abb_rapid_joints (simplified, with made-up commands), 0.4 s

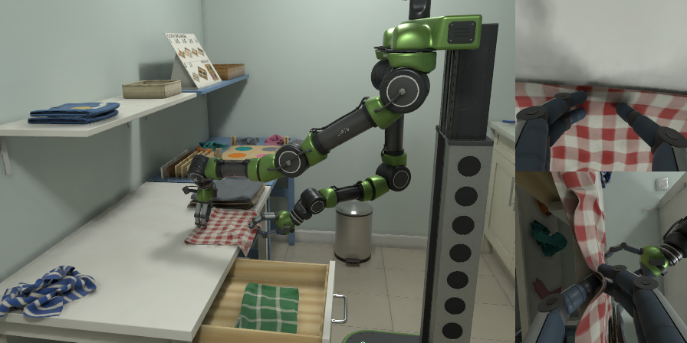R joints -32 -9 97 -16 -44 22, 560 14 809, 95 30 -7, 6 2 100, 0, tips 0 -6 146, 12 5 148, -12 4 147. L joints -11 50 36 40 -75 92, 743 20 822, 11 0 -99, -1 -100 0, 36, tips 0 27 146, 12 -26 147, -12 -26 147. Torso joints 578. Base. Camera 210 1484 1451, 21 -94 -28, -98 -21 -3
T_ROB_R: MoveAbsJ [-32.3,-9.2,97.3,-15.8,-43.9,22.0], v10, fine, tool0;
T_ROB_R: g_MoveTo 0.0;
T_ROB_R: Set_thumb [0.0,-6.3,145.9];
T_ROB_R: Set_index [11.5,4.6,147.5];
T_ROB_R: Set_middle [-11.5,4.3,146.9];
T_ROB_L: MoveAbsJ [-11.5,49.8,36.3,39.6,-75.0,91.9], v10, fine, tool0;
T_ROB_L: g_MoveTo 36.4;
T_ROB_L: Set_thumb [0.0,27.3,145.6];
T_ROB_L: Set_index [11.5,-26.1,146.7];
T_ROB_L: Set_middle [-11.5,-26.2,146.8];
Set_torso [578.2];
Set_base [0.0,0.0,0.0];

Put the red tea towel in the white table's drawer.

T_ROB_R: Set_thumb [0.0,21.5,128.6];
T_ROB_R: Set_index [11.5,-18.8,134.2];
T_ROB_R: Set_middle [-11.5,-17.5,134.7];
T_ROB_L: MoveAbsJ [-11.4,49.8,35.6,39.9,-74.2,91.4], v10, fine, tool0;
T_ROB_L: g_MoveTo 36.5;
T_ROB_L: Set_thumb [0.0,27.4,145.6];
T_ROB_L: Set_index [11.5,-26.2,146.7];
T_ROB_L: Set_middle [-11.5,-26.3,146.8];
